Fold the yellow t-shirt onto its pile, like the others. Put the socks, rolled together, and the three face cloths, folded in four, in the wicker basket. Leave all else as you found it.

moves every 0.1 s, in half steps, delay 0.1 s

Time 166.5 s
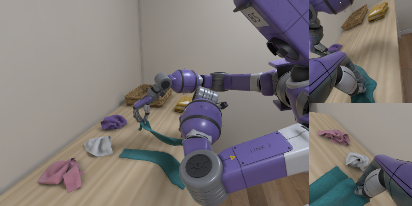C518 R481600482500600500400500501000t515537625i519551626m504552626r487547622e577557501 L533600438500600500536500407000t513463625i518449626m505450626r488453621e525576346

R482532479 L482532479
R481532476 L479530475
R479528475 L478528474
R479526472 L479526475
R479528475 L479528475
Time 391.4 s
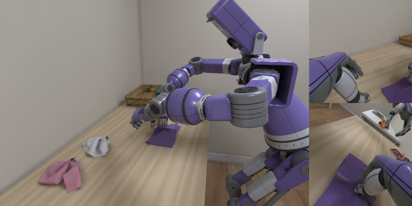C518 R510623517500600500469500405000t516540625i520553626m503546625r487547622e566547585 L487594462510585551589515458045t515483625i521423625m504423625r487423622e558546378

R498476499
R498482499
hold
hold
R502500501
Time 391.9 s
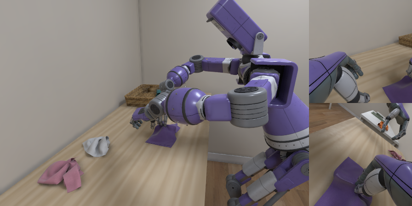C518 R510618516500600500469500405000t516540625i520553626m503546625r487547622e566544586 L487594462510585551589515458045t515483625i521423625m504423625r487423622e558546378

hold
R500500500
hold
R500506500
R500512500
R500524500
R500532500
R500540500
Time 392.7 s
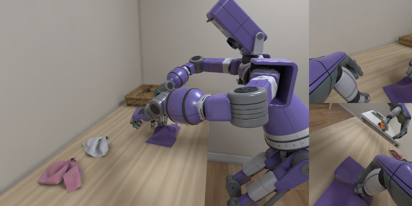C518 R510620517500600500469500405000t516540625i520553626m503546625r487547622e566546586 L487594462510585551589515458045t515483625i521423625m504423625r487423622e558546378

R500540500e495518493
R500536500
R500526500
R500516500
hold
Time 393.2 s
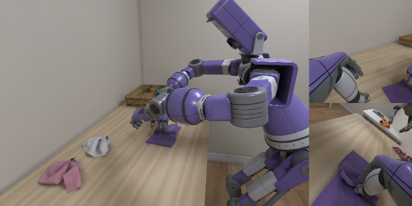C518 R510629517500600500469500405000t516540625i520553626m503546625r487547622e565551584 L487594462510585551589515458045t515483625i521423625m504423625r487423622e558546378

hold
hold
Rt500516494i500491497m501500499r499504501
Rt499498499i501507500m501515502r499515502
Rt499479499i501523500m500525501r498532502
Rt498472500i500522500m500531501r499530501
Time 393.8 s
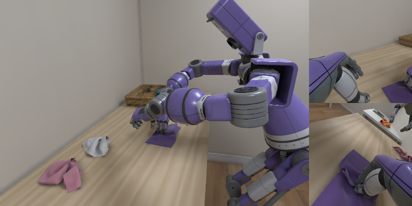C518 R510630517500600500469500405000t516540624i521557626m503553626r487555623e565551584 L487594462510585551589515458045t515483625i521423625m504423625r487423622e558546378

Rt499476500i500520499m501525499r502520498
Ri499511498m502518497r502508498
Ri500505499m502511497
Ri500501500m500501500
Rm499496502
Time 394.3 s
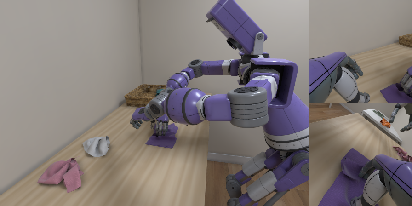C518 R510630517500600500469500405055t515513625i521581625m505586623r488581622e565551584 L487594462510585551589515458045t515483625i521423625m504423625r487423622e558546378

Rm499494502
Rt500506500i500498500m500501501r500497500
Rt501511499i500496500m500501500
Rt501512498i500494499m500500499r500497500
Rt500507499r500497500
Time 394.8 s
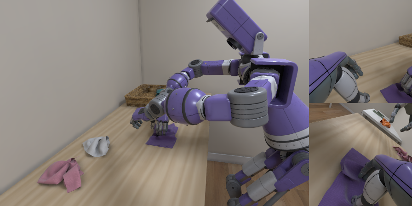C518 R510630517500600500469500405045t515520624i521578625m504583625r488579622e565551584 L487594462510585551589515458045t515483625i521423625m504423625r487423622e558546378

Rt500502500m500498500r500496500
Rt500499501r500496500
Ri500500501
Rt500499500m500499500r500498500
Rt500499500r500498500
Rm500499500 L501504503499504502500
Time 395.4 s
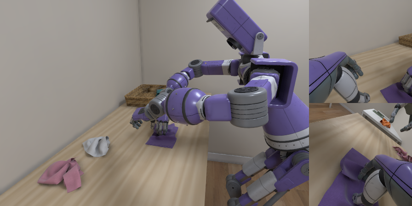C518 R510630516500600500469500405039t515523624i521575625m504581625r488574622e565551584 L487594462510585551589515458045t515483625i521423625m504423625r487423622e558546378

R500500500497500501500 L503508506498510504500
R499500502495500502500 L508514511494518506500
R501500503493500501500 L512518516492524507500
R501498503492500502500t500499500 L514520519491528509500
R502498501492500502500 L514522519490528510500
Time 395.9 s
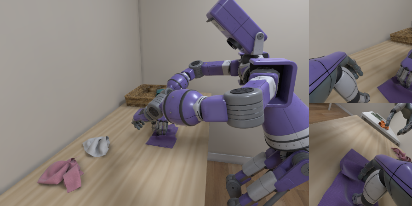C518 R510630517499600496469496405039t515523624i521574625m504580625r488573622e566553585 L489597464513588545582516445045t515483625i521423625m504423625r487423622e556547379

R501498503492500502500 L513522518490528510500
R502500501492500502500t500493500i500504500m500498500r500506500 L513520518489528508500
R501500503492500502500t500491500i500506500m499500500r500508500 L513522518489530508500
R499498502494500503500m500501500 L513522518490528510500
R501500503494500503500 L513522518490528510500
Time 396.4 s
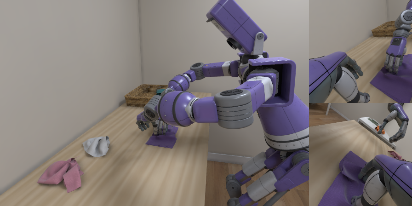C518 R510630517496599489469489405048t515516624i521579626m504579625r488579622e569556588 L492603469516593533563516424045t515483625i521423625m504423625r487423622e551549383

R502498501492500502500 L513520518490528510500
R502500501493500501500 L513520518491528509500e477498522
R501500503492500502500t500499501 L514522519491530509500e480500519
R499500502492500502500 L514520517491528509500
R501500503492500502500t500499501 L514522517488528509500
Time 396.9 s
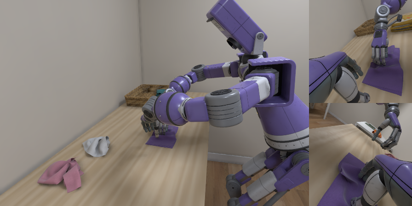C518 R510629517494598483470482406051t516514624i521580625m504581625r488580622e572560590 L496608473514597521540514409045t515483625i521423625m504423625r487423622e546550388

R501502503492498502500t499498500 L513520518488528509500
R501502503492500502500 L513520518490528510500
R499502502492500502500 L513522518491528509500
R500504500492500502500 L514522519489530508500
R501504503492500502500 L514520519490528510500
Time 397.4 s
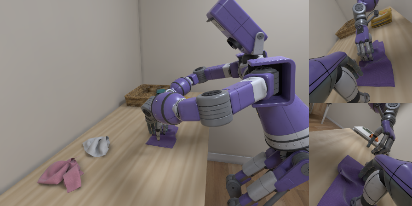C518 R510628517492597476471475408052t515513624i521580625m504581625r488580622e575563592 L499614477510599508514507401045t515483625i521423625m504423625r487423622e541552393

R501504503492500502500 L515520518490528510500
R501504503492500502500 L515522518491528509500e481498526
R499504502492500502500 L513524518491528509500
R500504500492500502500 L511520517491524509500
L511518513492520507500
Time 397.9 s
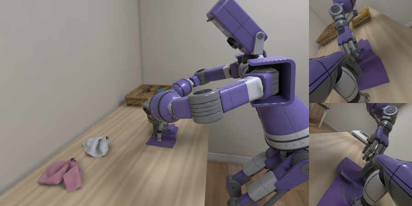C518 R510628518490595470471468410052t516513624i521580625m504581625r488580622e577567593 L503620482502600498489498401045t515483625i521423625m504423625r487423622e536552400

R501506498496500503500 L508510507495512504500
R501506498497500501500t498499500
L500500500
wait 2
Rt499498500 L498504499
L498510499
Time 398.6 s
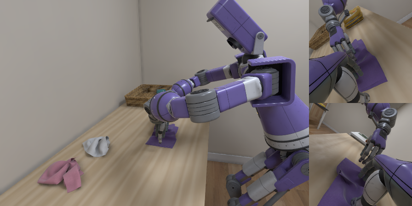C518 R510628518489594468471466410052t515513624i521580625m504581625r488580622e578568593 L504622483499600495482495402045t515483625i521423625m504423625r487423622e535553402

L500518500
L499522502
L499526502
L500528500
L500526500
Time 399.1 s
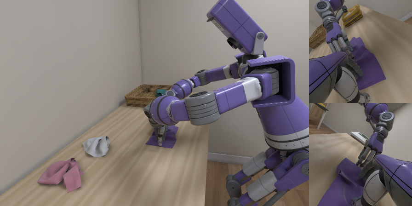C518 R510628518489594468471466410052t515513624i521580625m504581625r488580622e578568593 L504627483499600495482495402045t515483625i521423625m504423625r487423622e535555403

L498520499
Rt500498501 L498512499
hold
hold
R500506500
R501506503 Li500499500
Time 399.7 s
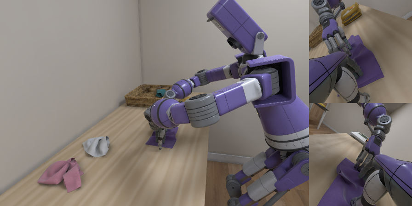C518 R510628518489594468471466410052t515513625i521580625m504581625r488580622e578568593 L504630483499600495482495402044t515483625i521424625m504423625r487423622e535557404

R502506508
R505506516
R508506523t500496499e512498511
R509506525
R507504524t500494500
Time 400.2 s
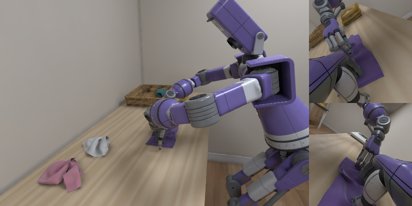C518 R512628521489594468471466410049t515516624i521580625m504581625r488580622e580568594 L504630483499600495482495402045t515483625i521423625m504423625r487423622e535557404

R506504526t500494500
R508504527t500494500
R509504525t500494500
R509504525t500493500
R509504525
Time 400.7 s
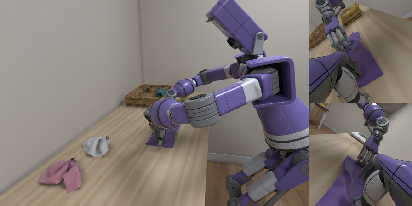C518 R514628527489594468471466411051t515515624i521580625m504581625r488580622e584568597 L504630483499600495482495402045t515483625i521423625m504423625r487423622e535557404

R508506527 Li500500501
R508504527 Lm499501500
R506504526t500491501
R506504522
R505506516t500490501 Li500502500
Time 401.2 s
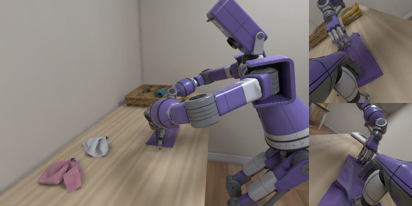C518 R515628533489594467471466411050t515515624i521580625m504581625r488580622e588568600 L504630483499600496482495402046t515483625i521422626m503422625r487423622e535557404

R503506511
Rt499491500 Li500502499
Lm501501500
Li500502499
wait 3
R501492503e498490504 L500486500
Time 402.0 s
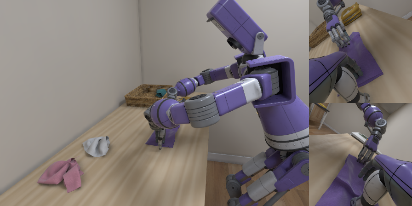C518 R516628535489594468471466411052t515513625i521580625m504581625r488580622e589568600 L504630483499600495482495402045t515483625i521424625m504423625r487423622e535557404

R501480503e499482506 L500466500
R498474499t500496500 L498442499501498498500
R498478495501500498500t501505500 L497428496502494496500i500499501m500499500e502462488
R498488492505500498500t501507500 L490426490504486493500
R496496486508500498500 L485434485508478489500i500499500
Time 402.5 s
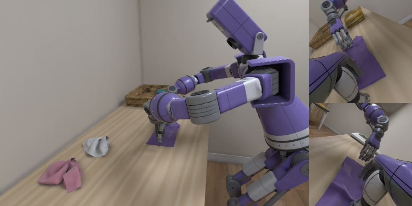C518 R516623535490594468471466410058t514507625i521580625m504581625r488580622e588565601 L504620483500600496483496401044t515483625i521424625m504424625r487423622e535552402

R495500484508500498500 L483450481509474487500
R493500483510500499500 L483462481511472488500
R494502485511500497500t500501500 L482474483512470486500
R495500484509500496500 L482480483512470486500
R495502484509500496500 L483484481509472487500
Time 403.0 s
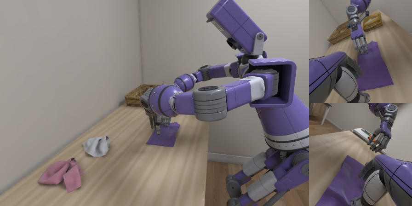C518 R515623531492597476470474408053t515513625i521580625m504581625r488580622e584561600 L500607479510599506506505400045t515483625i521423625m504423625r487423622e539549395

R495500484510500499500 L483486481509472487500
R494500485510500499500 L484488484511472488500
R494502485508500498500 L483490481511472488500
R494502485509500496500 L485492482511472488500
R495502484509500496500e476478485 L483494481511472488500e516496484
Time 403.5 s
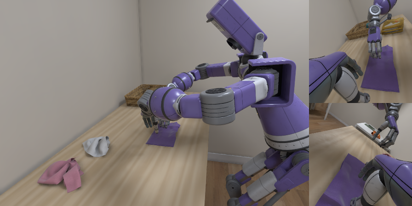C518 R513624528494599484470483406052t515513625i521580625m504581625r488580622e579558597 L496603475519596519532512406045t515483625i521423625m504423625r487423622e543550391

R495502484511500497500 L485496482512472486500
R496502486510500499500 L485496482509472487500
R494502485508500498500 L485498482509472487500
R495500484508500498500 L485498482511472488500
R495502484511500497500 L486500481511472488500
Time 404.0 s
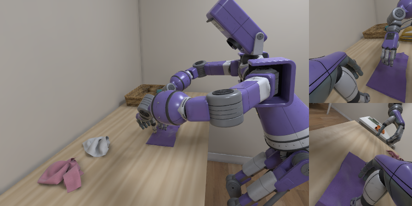C518 R512624524497600492469492405052t515513625i521580625m504581625r488580622e574553593 L492602471523591533556515419045t515483625i521423625m504423625r487423622e547549386

R495502484511500497500 L487500482511474488500
R495502488508500498500 L488500484508478489500
R496502491505500498500 L490500490507482492500
L494500494
R499500497
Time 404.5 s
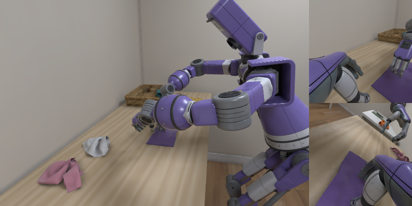C518 R511625521500600500469500405052t515513625i521580625m504581625r488580622e569550589 L488601467524586546574515434045t515483625i521423625m504423625r487423622e551550383

L500500500
hold
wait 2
R500506500
R500510500
R500514500
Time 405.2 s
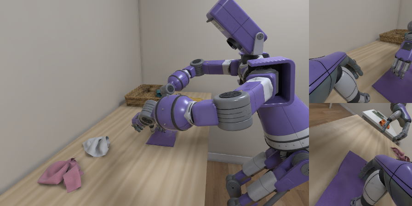C518 R511625520500600500469500405052t515513625i521580625m504581625r488580622e569550588 L488601467523585547575515435045t515483625i521423625m504423625r487423622e551550383

R500516500
R500520500
R500520500
R500516500
R500510500
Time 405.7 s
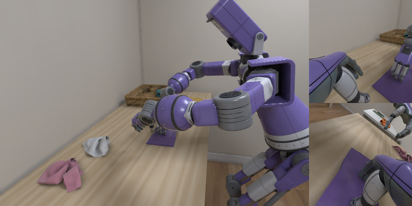C518 R511630520500600500469500405052t515513625i521580625m504581625r488580622e568553588 L488601467523585547575515435045t515483625i521423625m504423625r487423622e551550383

R500506500
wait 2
Rt500505500i500495500m500495500r500495500
hold
Ri500495500r500495500
Rt500504500i500495500m500495500r500495500
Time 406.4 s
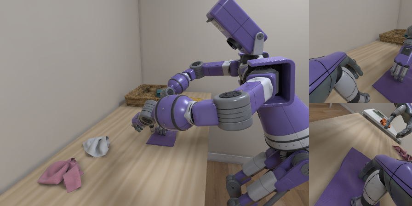C518 R511630520499600500469500405047t515515625i521577626m504577625r488577622e568554587 L488601467523585547575515435045t515483625i521423625m504423625r487423622e551550383

Rt500504500i500495500r500495500
Rt500505500i500495500m500495500r500495500
Rt500505500i500494500m500495500r500495500
Rt500505500i500494500m500495500r500495500
Rt500506500i500494500m500495500r500495500
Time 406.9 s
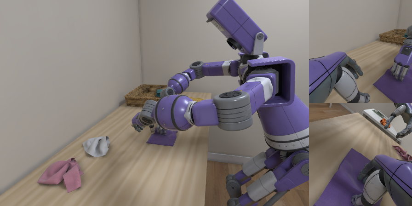C518 R511630520499600500469500405037t515519625i521571626m504570625r488569622e568554587 L488601467523585547575515435045t515483625i521423625m504423625r487423622e551550383

Rt500506499i500493499m500495500r500495500
Rt500506499i500493499m500496500r500495500
Rt500506500i500494500m500496501r500495500
Ri500496500m500496500r500495500
Rt500504500i500495500m500496500r500495500
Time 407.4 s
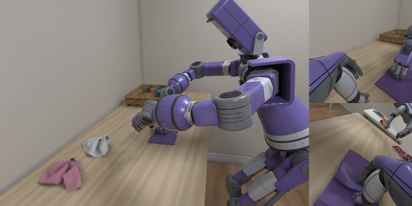C518 R511630520499600500469500405022t515526624i521562625m504563625r488561622e568554587 L488601467523585547575515435045t515483625i521423625m504423625r487423622e551550383

Rt500506500i500495500m500495500r500495500
Rt500506500i500495500m500495500r500495500
Rt500506500i500494500m500495500r500495500
Rt500508500i500493500m500495500r500494500
Rt500509499i500493499m500495500r500494500
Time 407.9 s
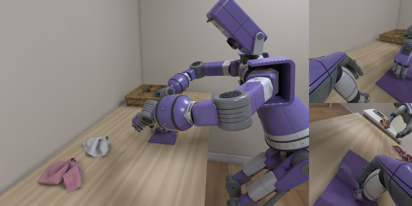C518 R511630520499600500469500405011t515530625i521556626m504556625r488554622e568554587 L488601467523585547575515435045t515483625i521423625m504423625r487423622e551550383

Rt500504499i500491498m500495500r500495500
Rm500495500
Rm500495500
Rt501513497i499495498m500499499
Rt502522493i498492496m500497497
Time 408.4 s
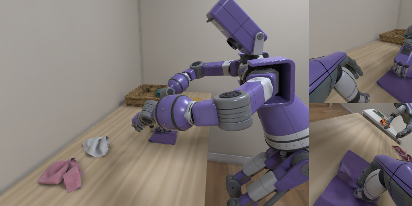C518 R511630520499600500469500405003t515532625i522549625m504550626r488547622e568554587 L488601467523585547575515435045t515483625i521423625m504423625r487423622e551550383

Rt502528490i498489495m500495496
hold
hold
Rm501494497
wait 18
R502498501
R503490499
